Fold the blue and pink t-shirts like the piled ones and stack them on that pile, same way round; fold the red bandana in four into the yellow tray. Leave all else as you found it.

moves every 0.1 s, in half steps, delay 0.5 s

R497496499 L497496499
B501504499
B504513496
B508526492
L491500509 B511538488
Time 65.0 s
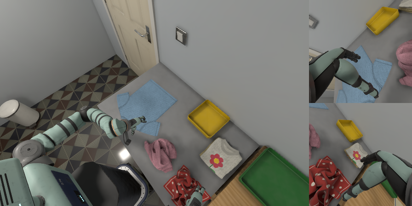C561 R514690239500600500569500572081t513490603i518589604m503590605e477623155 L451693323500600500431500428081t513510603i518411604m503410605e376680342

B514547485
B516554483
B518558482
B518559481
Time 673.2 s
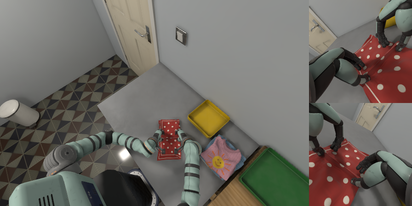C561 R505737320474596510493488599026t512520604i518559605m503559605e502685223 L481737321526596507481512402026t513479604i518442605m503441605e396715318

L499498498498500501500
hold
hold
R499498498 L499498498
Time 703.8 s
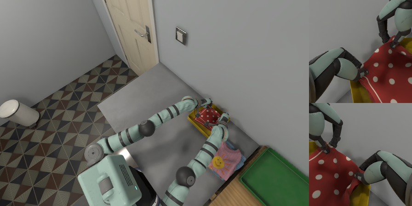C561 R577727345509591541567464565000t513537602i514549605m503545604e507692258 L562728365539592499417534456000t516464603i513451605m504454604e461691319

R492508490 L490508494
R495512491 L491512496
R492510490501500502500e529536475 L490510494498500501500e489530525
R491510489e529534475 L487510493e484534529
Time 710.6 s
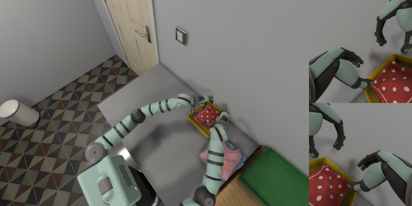C561 R569708339509591541568465565045t512511604i518568605m504568605e526695238 L554708359539592498417534455045t513489604i518432605m504432605e447698342

R499548498495500507500 L499548498493500508500
R498548497494500506500 L497548499493500508500
R498544497494500506500 L496544497496500505500
R496542497 L496542497497500504500
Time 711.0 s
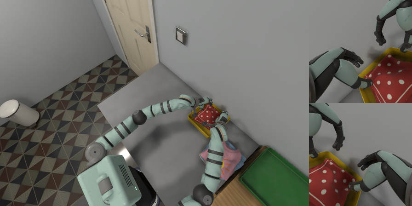C561 R570716340505593538569470566045t512511604i518568605m504568605e525697239 L555716359535594495416529454045t513489604i518432605m504432605e448700340

R495536496498500501500 L495536498
R497530495 L495530496498500501500
R495522496499500503500 L494522497
R495514496 L494514497
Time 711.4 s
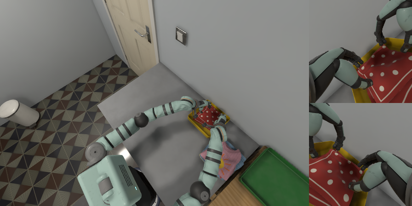C561 R570727340499594533570477567045t512511604i518568605m504568605e523700242 L555728359529595491414522453045t513489604i518432605m504432605e450702337

R495504496
Lt499500500
R495500496
hold
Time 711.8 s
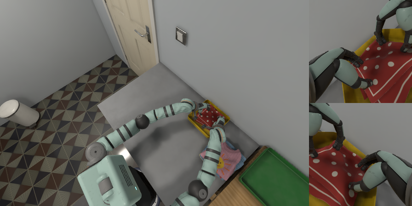C561 R571736340497595532571479568045t512511604i518568605m504567605e521704244 L556737360528596489414520453045t513489604i518432605m504432605e451706335

hold
R495500496 L495502496
R493500495 L493502495
R491500491 L490500494t500502501
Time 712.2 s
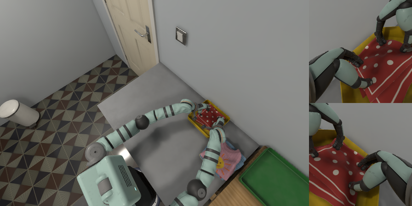C561 R570737340497595532571480568043t513512604i518568605m504567605e520704245 L555737359528595489414520453044t513488604i518432605m504432605e451706335

R491498491 L489500492t500504501
R491498491t500496501 L489500492m500501500
R490498490 L489500492t499505500
R491498491t500495501 L491500491t499506500e495500507
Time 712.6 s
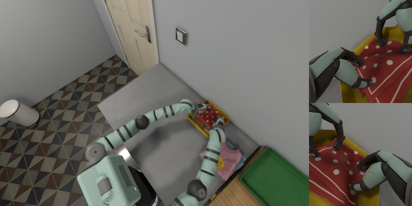C561 R570737340497595532571480568043t513513604i518568605m504567605e520705245 L555737359528596489414520453043t513487604i518432605m504432605e451707335

R492498493t499495500 L492500493t499506500
Lt499506500
hold
R496500497
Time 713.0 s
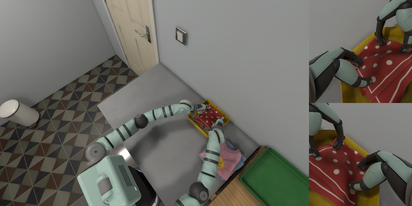C561 R569737339497595532571480568042t513513604i518568605m504567605e522706242 L554737358528595489414520453042t513486605i518432605m504432605e449708338

Rt498497500 Lt499505500
Lt499506500i500499500m500499500
Rt498496500 L496496497500500500500
L494488497498500501500t499507500i500498500m500498500
L494482497499500503500m500498500
L493476495499500503500t500504500i500497500m500497500
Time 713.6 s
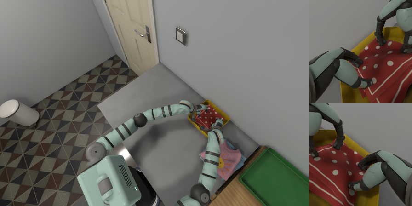C561 R568737338497595532571480568044t513511605i518568605m504567605e524707240 L553737357528596489414520453044t513489604i518432605m504433605e447708340

L491474491498500501500t501499500
L488474491497500504500t501499500i500497500m500497500
L485474490496500505500
L483474489496500505500m500498500
L479474487496500505500
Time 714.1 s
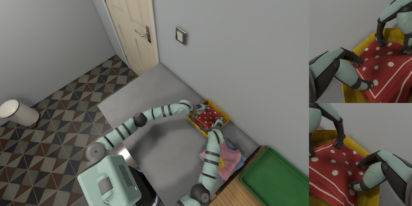C561 R568737338497595532571480568044t513511605i518568605m504567605e524707240 L552735357526596489414518453052t512495604i518431605m504431605e447708340

L475474484495500507500
L471476482495500507500
L467478477495500507500
L466484475493500508500
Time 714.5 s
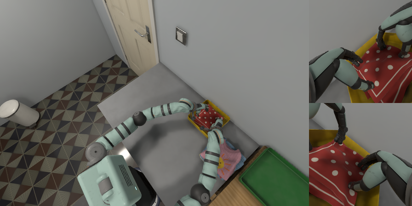C561 R568737338497595532571480568044t513511605i518568605m504567605e524707240 L550730355524596486413514452055t513495604i518428605m504428605e446705342

Rt498497499 L466490475493500508500
L465498474493502508500
L462504473493502508500
L463508475493500508500
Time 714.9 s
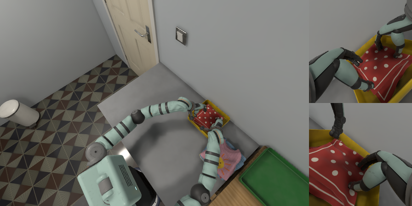C561 R568737338497595532571480568044t513511605i518568605m504567605e524707240 L544725352519597483413509452056t513495604i518427605m504427605e443704345

L467510477495500507500
Rt498498501 L474514482495500507500
L484520488496500505500
L491526491497500504500
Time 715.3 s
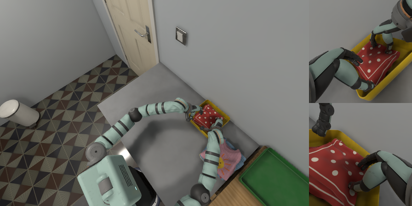C561 R568737338497595532571480568045t513511604i518568605m504567605e524707240 L538724347514597479412502452056t513495604i518427605m504427605e440705348

L494530494497500504500
L495528496
L496524497
L499520498
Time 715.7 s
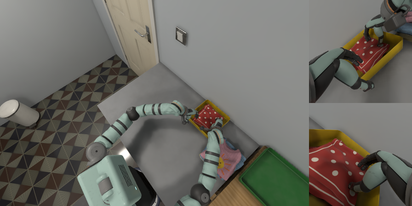C561 R568737338497595532571480568045t512510604i518568605m504567605e524707240 L531727343509596475413496452056t513495604i518427605m504427605e436707351

Rt499498500 L499518498
L499514498
L499510498
L499506498
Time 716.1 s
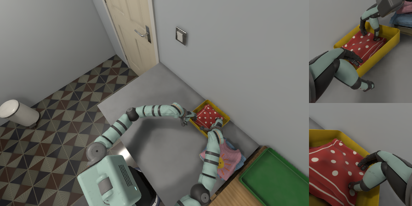C561 R568737338497595532571480568044t512511605i518568605m504567605e524707240 L529733342507596473413493452056t513495604i518427605m504427605e434711351

hold
L499502498
Rt499498500
Lm499499501
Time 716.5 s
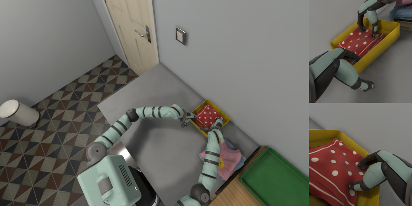C561 R568737338497595532571480568044t513511605i518568605m504567605e524707240 L529738342507596473413493452056t513495604i518427605m504427605e434713351

L500502500
L504502503
L505502504
L506502506m499497502
L507500505
L507500505m499495502
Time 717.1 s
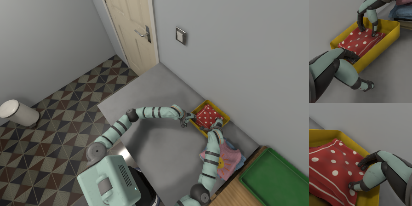C561 R568737338497595532571480568044t513511605i518568605m504567605e524707240 L529738342508596474413494452055t513495604i518427605m504428605e434714351

L507502505
L505502504m500494501
hold
L500502500
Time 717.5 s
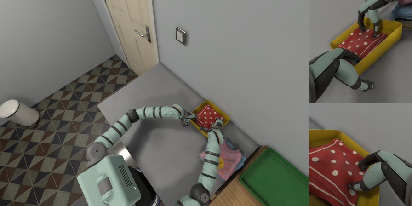C561 R567737338497595532571480568044t513511605i518568605m504567605e524707240 L531738343507596474413494452054t513495604i518427605m503430605e435713350

Lm499494500
hold
hold
L503502501
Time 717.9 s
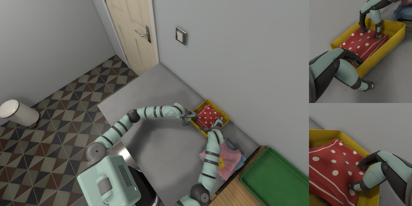C561 R568737338497595532571480568044t513511605i518568605m504567605e524707240 L532738344507596474413494452055t513495604i518427605m503429606e436713349

L505502504
L505500504
L505500504
Lm500498501
hold
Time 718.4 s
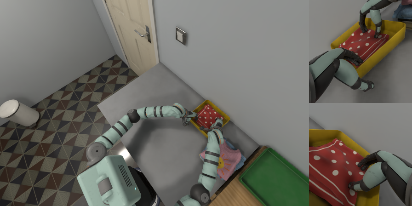C561 R568737338497595532571480568044t513511605i518568605m504567605e524707240 L532738344507596474413494452056t513495604i518427605m503426605e436713349

hold
R498486497 L499488498m500499501
R498470497t499497500m500501500 L499474498i500499500
R498456497 L496460497m500501500
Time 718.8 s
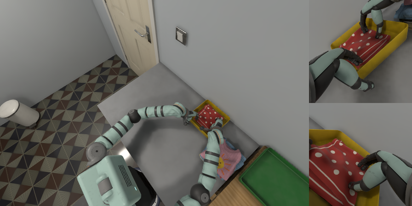C561 R568737338497595532571480568044t513511605i518568605m504567605e524707240 L534738345507596474413494452056t513495604i518427605m503425605e437712348

R494448494t501499500i500501500m500502500e500470504 L494450497t500501500i500498500m500501499
R491444491t501500500 L494448497m500501499
R491442491i500502500m500502500 L496446497
R490446490 L496450497t500501500
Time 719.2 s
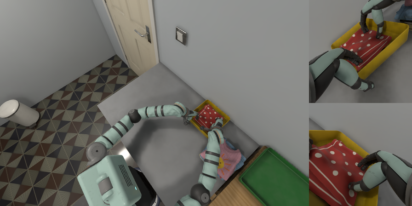C561 R568735338497595531571480568046t512509605i518568605m504568605e524706240 L534736345507596473413493452057t513495604i518427605m503424606e438711348

R489450488t500499500 L495452498t500502500i500499500m500499500
R489456488i500501500 L496458500
R490464490 L497466499t500501500
R493480492 L497480499
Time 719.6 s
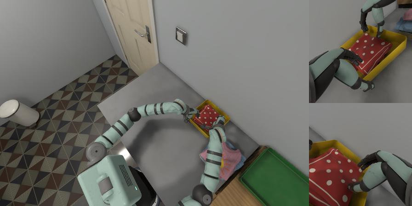C561 R567723337497595532571479568048t513509605i518569605m504569605e525700239 L533725345507596474413493452058t513496604i518426605m503425605e439705349

hold
hold
R496498497
hold
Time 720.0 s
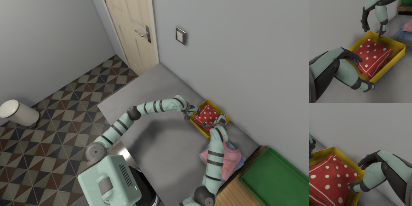C561 R565715336497595532571479568049t513508605i518570605m504570605e526697237 L533717345507596473413493452060t513497604i518425605m503425605e439701349

R498498497 L499498498
R502502499 L502498503503500498500
R503506501 L507500508505500497500t500499500m500501500
R503510501 L511504512507500496500
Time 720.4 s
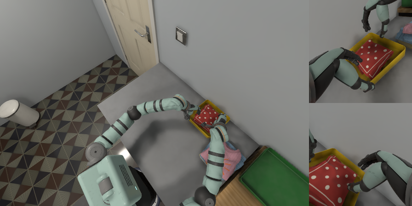C561 R565713335497595532571480568050t512508605i518570605m504570605e527696237 L533716345507596473413493452060t513497604i518425605m503424605e440700348

R504512503 L513504516510500494500i499501500
R505514502 L514506517513500495500t500499500m500501500
R505516502 L517508518513500495500t500497500i500503500
R505518502 L519508522514500492500t500493500i500505500m500502500
R504518503 L520510523516500491500t500498500i500502500m500501500
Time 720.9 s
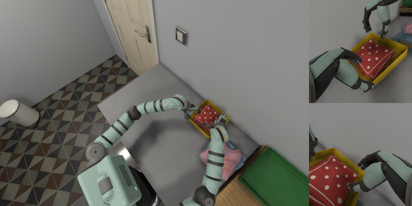C561 R566715336497595532571480568050t512508605i518570605m504570605e526696238 L534716347508597476413495452060t513497604i518425605m503425605e441700348

R504520503 L521514525517498493500m500502500
R503522501 L523514524515498494500t500501500m500502500
R503522501 L523514524517498493500
R500520500 L522516522517498493500t500498500i500502500
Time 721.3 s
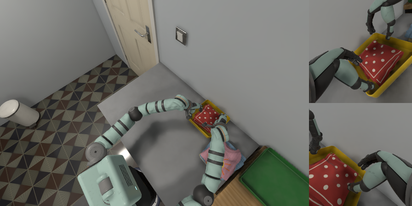C561 R568719337497595532571480568050t512508605i518570605m504570605e525698240 L539718351512598485412503452056t513495604i518427605m503426605e442701346

R499520498 L517518518517498493500t500499500i500501500m500501500
R499520498 L511520512513500495500
R499520498 L504524507508500498500
R499516498 L501526502
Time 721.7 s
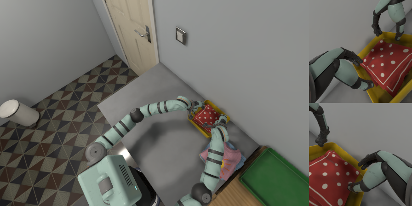C561 R569723338497595532571480568050t512508605i518570605m504570605e524699241 L543722357517598495413512452053t513493604i518428605m503427605e444702344

R496514497 L500526500
R495510496 L497522499
R495508496 L496520497
R495504496 L496512497
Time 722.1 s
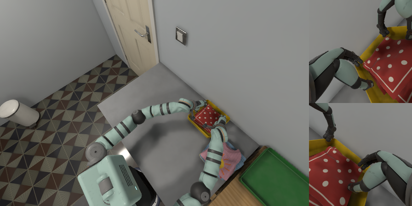C561 R570729339497595532571480568050t512508605i518570605m504570605e523702242 L548727362521598507414522453051t513492604i518429605m503429605e446704342

hold
L496498497
hold
hold
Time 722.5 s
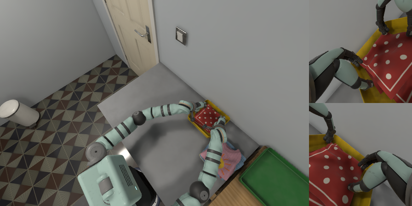C561 R570733339497595532571480568050t512508605i518570605m504570605e522703243 L549733363521597507414522453051t513492604i518429605m503429605e446707342

hold
R495500496 L498500497
R496504497 L498504497
R498508497 L497508499
R497508495 L497508499
R495506496 L497508499
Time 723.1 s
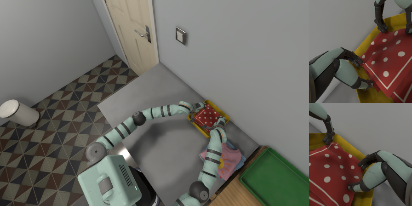C561 R570734339497595532571480568050t512508605i518570605m504570605e522704242 L549735363521597507414522453051t513492604i518429605m503429605e446708342

R495504496 L496506497
hold
L495504496
L493504495t500502500
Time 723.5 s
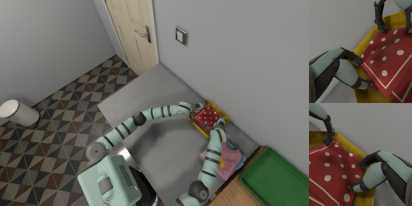C561 R571736339497595532571480568050t513508605i518570605m504570605e522705243 L549737363521597507414522453051t513492604i518429605m503429605e446708341

L490504494
L489502492
L488502491t501506500
L488502491
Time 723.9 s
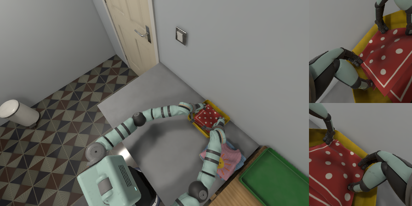C561 R571737339497595532571480568050t513508605i518570605m504570605e522705243 L549737362521597507414522453049t512491604i518429605m503429605e446709341

L488502491t501507501e492502507
L488502491t501507501
Rt500501500 L491502491t501508501
hold
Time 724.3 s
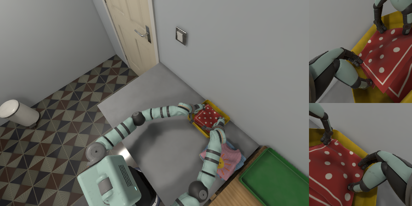C561 R571737339497595532571480568050t513508605i518570605m504570605e522705243 L547737361521597507414522453047t512488604i518429605m503429605e444710343

L496504497t500507500
Lt500507499
hold
R496496497 L497502499t500507499
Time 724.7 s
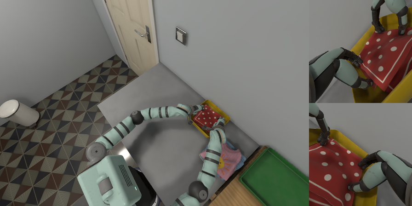C561 R571737339497595532571480568050t513508605i518570605m504570605e522705243 L545737359521597507414522453049t513490605i518429605m503429605e442710345

R496486497 L497494499
R496474497 L498482501
R495464496t500499500 L497468499
R494458494 L496460497t500497500
R493452492 L498454497t500495500
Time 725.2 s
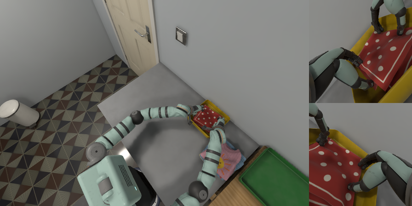C561 R571737339497595532571480568049t513508605i518570605m504570605e522705243 L545737359521598507414522453051t513492604i518429605m503429605e442710345

R492448490i500501500m500501500 L500452496
R490450487 L499452494t500497500
R488452486t500498500i500503500m500503500 L499452494t499500500i500498500m500498500
R485454485e508480489 L495454491494500501500
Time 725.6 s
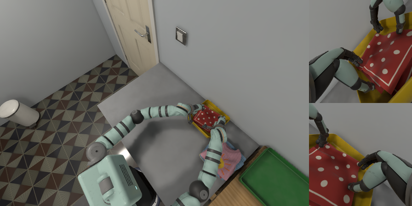C561 R571732339497595532571480568049t513508605i518570605m504570605e522703243 L545733360521597507414522453057t513498604i518429605m503429605e442709345

R481456483t500497500e510482485 L491454489490502503500t500502500i500498500m500498500
R480462477i500502500m500502500e513490482 L489458488491502505500t500502500i500498500m500498500
R479466475t500497500i500502500m500502500 L488462486493500504500
R479472479m500502500 L487468484492500502500t500503500i500497500m500498500
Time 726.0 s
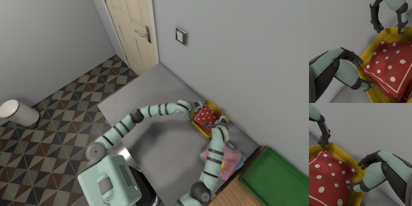C561 R570721338497595532571480568051t513508605i518571605m504571605e523699242 L545723359521597507414522453052t513493604i518429605m503429605e443704345

R481478483 L489474488494500501500m500498500
R489488488 L492486493497500502500
hold
hold
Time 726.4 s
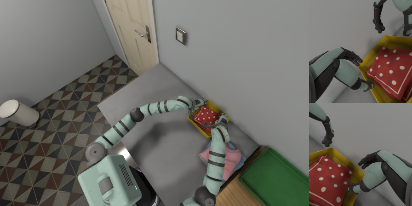C561 R566713334497595532571479568056t513505605i518574605m503574605e527695237 L544714357519598501413517453056t513495604i518427605m503426605e444699344

hold
R496496497
hold
R493490495501500497500t500498500i500502500m500502500 L491490496t500501500i500498500m500498500
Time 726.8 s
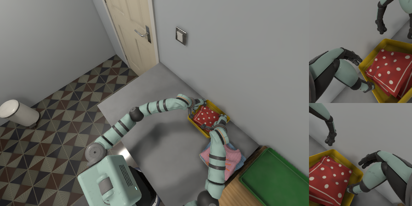C561 R564709332497595532571480568059t513503605i518575605m503575605e529695233 L543710355517598498413514452060t513497604i518424605m503424605e444696344

R486478487 L479480491501500497500
R478468480501500497500t500496500i500504500m500504500 L469472485503500496500t500503500i500497500m500497500
R471460477502500495500 L464468481503498496500
R467458473503500494500t500495500i500505500m500505500 L459462479503498494500t500504500i500497500m500496500
R463456470502500495500 L454460480503498494500t500504500i500497500
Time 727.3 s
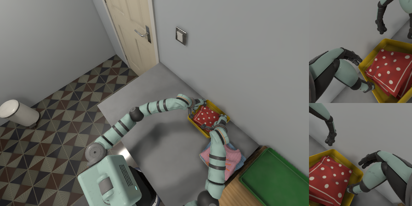C561 R563709331498595532571479568060t513503605i518575605m503575605e529694232 L542710355517598498413514452061t513497604i518424605m503424605e444696345

R459458468502500495500t500495500i500505500m500505500 L450462480502498495500t500504500i500496500m500496500e467488523
R457458467503500494500 L445462480503498494500t500505500i500495500m500496500
R452462463503500494500t500497500i499503500m500504501 L438464479503498494500m500496500
R448468460501500493500t500498500m500503500 L436468480504498495500t500503500i500497500m500497500
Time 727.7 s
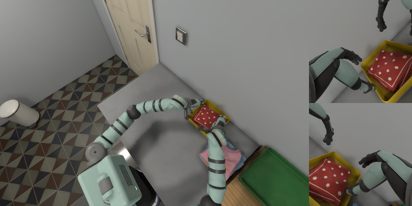C561 R558701327501594533570475567068t512499605i518580605m503580605e532692227 L535703352521598500414519452067t513500604i518421605m503421605e438696350

R445472459501498493500i500502500 L435468481506496494500t500502500m500497500
R443474459501498493500t500499500i500501500 L430468481506496494500i500499500
R440474458501500493500t500499500i500501500m500501500 L428470485506496494500t500501500i500499500m500498500
R440476458501500493500m500501500 L426472486506496494500
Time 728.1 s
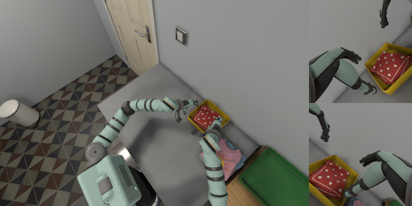C561 R550694321506593535569471566078t512494605i518585605m503584605e533690222 L525697348526597503416524451077t512505604i518416605m503417605e432694354

R440478458501500493500t500498499i500501499m500502500 L427474488506496494500t500501500m500499500
R438482459501500493500 L428476490506498494500
R440484462501500493500i500502499 L430480493504498495500t500501500i500498500m500499500
R443486463502500495500 L433484494504496495500
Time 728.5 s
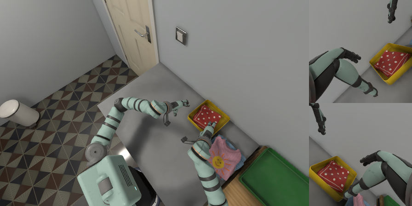C561 R537688311512592537566465566081t512492604i518587605m503587605e535686214 L509690344531594509419532450081t512508604i518413605m503413605e418691361

R446490464502500495500t501499500i500504499m500501500 L436486496504496495500t501501500m500498500
R450492468500500496500 L441488496504498495500m500499500
R455494472500500496500i500504499 L448490497503498496500t500501500i500499500m500499500
R459496475500500496500 L455494497503498498500
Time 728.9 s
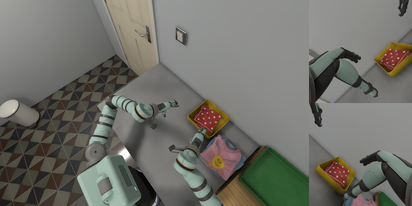C561 R524684303518591538564460565081t512491603i518585606m503588605e535680209 L493685343536592514422538450081t512509604i518413605m503412605e405687364

R470496480 L467494498
hold
L496496497500500500500
hold
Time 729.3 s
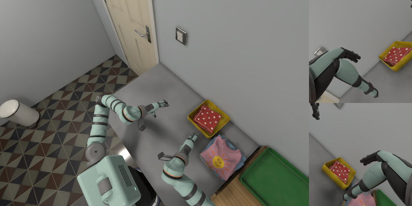C561 R513683296522589539563457565081t513490603i518588605m503589605e534675207 L481683343540590518425543449081t513510603i518411604m503411606e392684365

hold
hold
hold
hold
